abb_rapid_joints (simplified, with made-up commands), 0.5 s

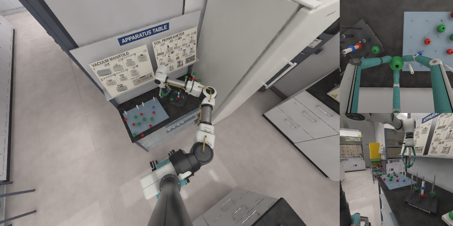R joints 86 46 -84 92 87 -93 -18, 634 -269 204, 0 0 -100, 43 90 1, 29, tips 0 -19 199, 18 11 199, -19 11 199. Torso joints 456. Base. Camera 36 -36 1110, 39 -20 -90, -45 -89 0
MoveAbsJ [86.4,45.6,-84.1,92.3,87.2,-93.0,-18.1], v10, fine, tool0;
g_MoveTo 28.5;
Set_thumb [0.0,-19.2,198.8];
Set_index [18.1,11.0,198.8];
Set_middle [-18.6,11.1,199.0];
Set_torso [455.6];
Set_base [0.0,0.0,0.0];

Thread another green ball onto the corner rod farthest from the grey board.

MoveAbsJ [86.8,54.2,-83.5,85.4,87.4,-93.6,-21.8], v300, fine, tool0;
g_MoveTo 13.8;
Set_thumb [0.0,-8.8,195.8];
Set_index [4.5,3.2,194.3];
Set_middle [-3.4,2.0,193.7];
Set_torso [456.8];
Set_base [0.0,0.1,0.0];
